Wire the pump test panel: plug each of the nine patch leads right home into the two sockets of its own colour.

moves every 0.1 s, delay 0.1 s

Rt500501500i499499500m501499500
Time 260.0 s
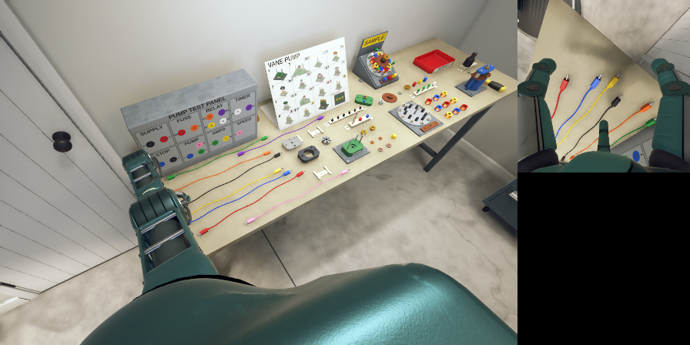C555 R424694337500600500442500582148t500416653i573542653m427542653e447611300 E464555

Rt500505500i493496501m507496501
Rt500524506i478488506m522488506
Rt500532507i478488505m522488505
Rt500532504i478487503m522487503
Rt500536498i478487500m522487500
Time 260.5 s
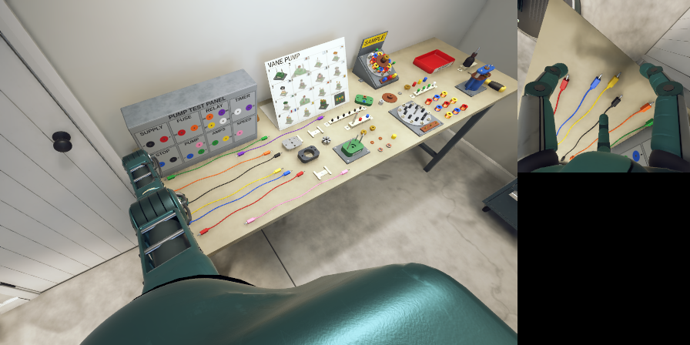C555 R424694337500600500442500582111t500437658i556532657m444532657e447611300 E464555

Rt500538492i479488499m521488499
Rt500537486i480489497m520489497
Rt500534481i485492496m515492496
Rt500531476i490494496m510494496
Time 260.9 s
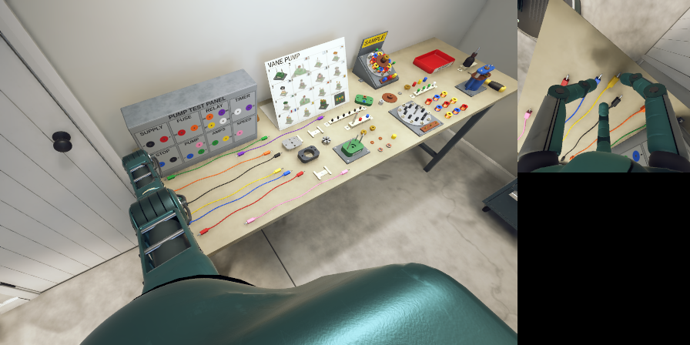C555 R424694337500600500442500582040t500485651i530517657m470517657e447611300 E464555

Rt500525477
Rt500520480
Rt500516482
Rt500509484
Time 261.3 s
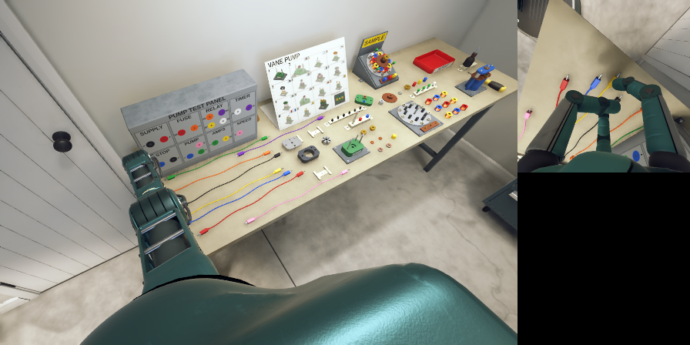C555 R424694337500600500442500582029t500521623i521512653m479512653e447611300 E464555

R497500501501500501500t500504491
R492499503502499502500t500500495
R484498506505498504500t500499496
R476497509508498506500t500499496
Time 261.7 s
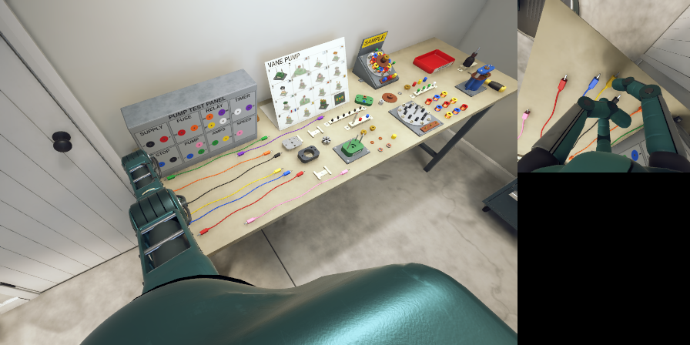C555 R422694337499600501442498582035t500530608i521512653m479512653e447611300 E464555

R472498507511497508500t500499497
R470498504512497509500t500500498
R474501494513497510500
R480503484513497511500
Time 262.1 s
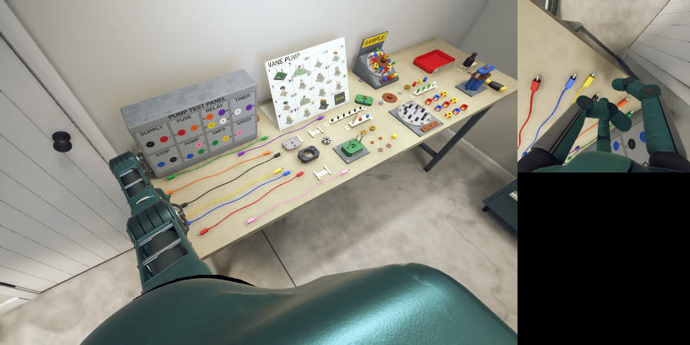C555 R411693341488598515440481578034t500529604i520512653m479512653e446616294 E464555

R489504472513498511500t500500501
R495502464513499511500
R502498458513499511500t500500502
R506494456513498511500
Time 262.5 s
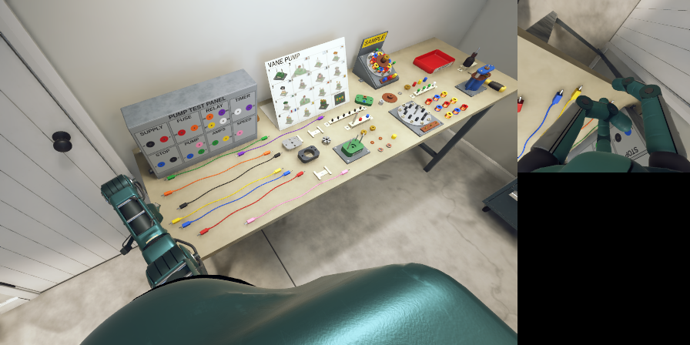C555 R405694331474591532442459570034t500529604i520512653m479512653e454634276 E464555

R511489455512498511500t500501502
R516486456511499511500
R522483459510499510500
R527482462510499509500
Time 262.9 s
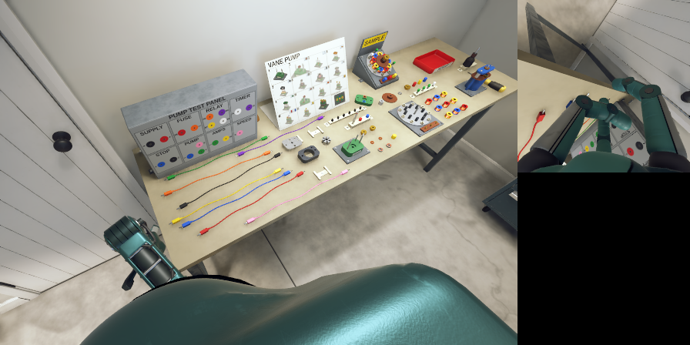C555 R409690313460579546449439560035t500530606i520512653m480512653e471646254 E464555

R529483467509498508500
R528485472507498506500
R523487480505499505500
R516491486504500504500
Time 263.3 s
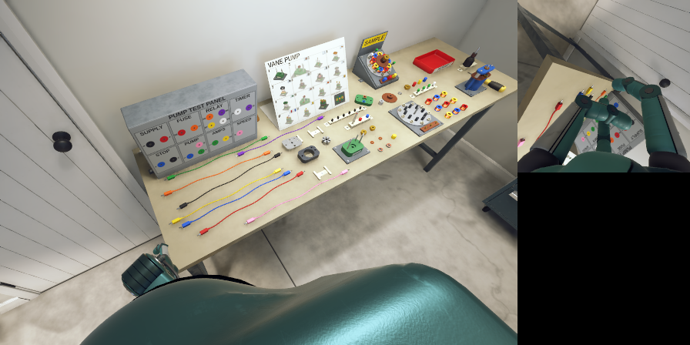C555 R419682299451568554455427551035t500530606i520512653m480512653e490649238 E464555

R508495492
hold
R500500500
hold
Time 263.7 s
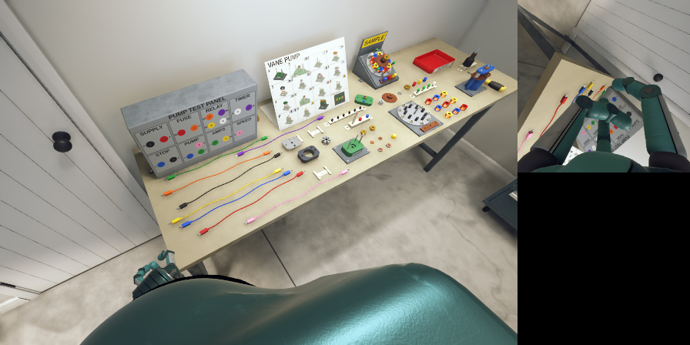C555 R424680295449564557457424548035t500530606i520512653m480512653e497648233 E464555

hold
B499500497
B494500488
B487500473
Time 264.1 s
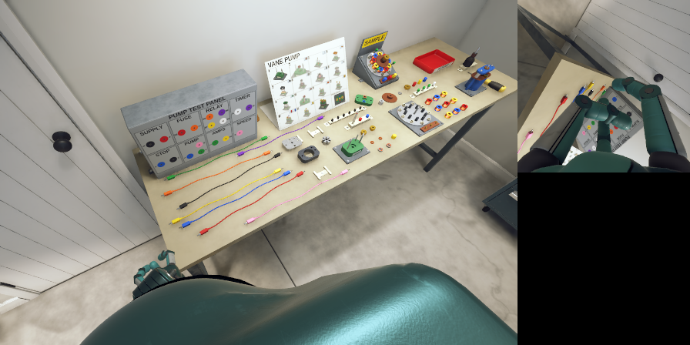C555 R424680295449565557457424548035t500530606i520512653m480512653e497648233 E464555

B481501458
R503499498 B475501446
R503499499 B470502437
B466502429
